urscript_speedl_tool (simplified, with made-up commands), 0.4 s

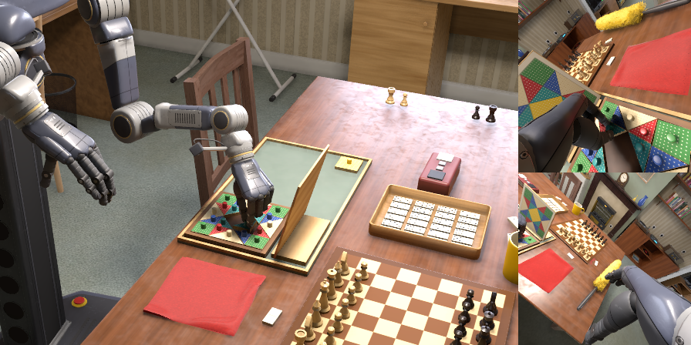R -294 662 1070, 0 100 0, 97 0 -25, 96, tips 15 -12 123, 21 106 124, 4 106 125, -13 107 122, -28 104 102. L -7 970 1433, 0 100 0, -52 0 85, 1, tips 15 -34 125, 16 -57 127, 6 -45 65, -10 -42 58, -22 -41 53. Base. Camera 1024, 1 51 86, 100 -2 0

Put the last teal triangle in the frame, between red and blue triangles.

right: speedl(in_tool([0.000, 0.000, 0.000, 0.00, 0.00, 0.00]), a=5)
right: rq_move(0)
right: set_thumb([0.000, 0.000, 0.000])
right: set_index([0.000, 0.000, 0.000])
right: set_middle([0.000, 0.000, 0.000])
right: set_ring([0.000, 0.000, 0.000])
right: set_little([0.000, 0.000, 0.000])
left: speedl(in_tool([-0.008, -0.001, 0.012, 0.00, 0.00, -0.02]), a=5)
left: rq_move(255)
left: set_thumb([0.000, 0.000, 0.000])
left: set_index([0.000, 0.000, 0.000])
left: set_middle([0.000, 0.000, 0.000])
left: set_ring([0.000, 0.000, 0.000])
left: set_little([0.000, 0.000, 0.000])
set_base([0.000, 0.000, 0.000])
